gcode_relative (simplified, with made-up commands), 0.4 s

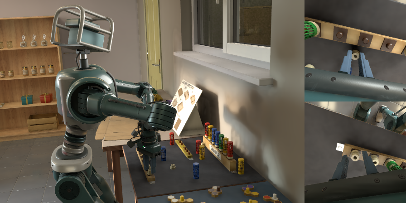R 273 -144 46, -1 1 -100, -51 86 1, 35. L 313 47 22, 0 0 -100, -1 100 0, 18. Base. Camera 92 -1508 670, 15 96 -23, 99 -16 -5

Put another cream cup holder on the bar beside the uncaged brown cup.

T1 G91 G1 X8.3 Y5.6 Z23.7 A0.0 B0.0 C-2.0 S35.4
T2 G91 G1 X-6.5 Y9.2 Z26.2 A0.0 B0.0 C4.0 S12.6
